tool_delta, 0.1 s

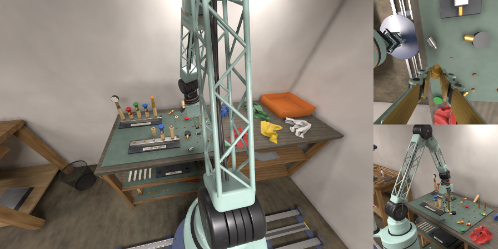R 87 610 604, 23 96 -14, 7 12 99, 24. Base. Head -45 41. Camera 766, 0 66 75, 100 0 0

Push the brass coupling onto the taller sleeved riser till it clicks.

R519502477500520494476 B500500500
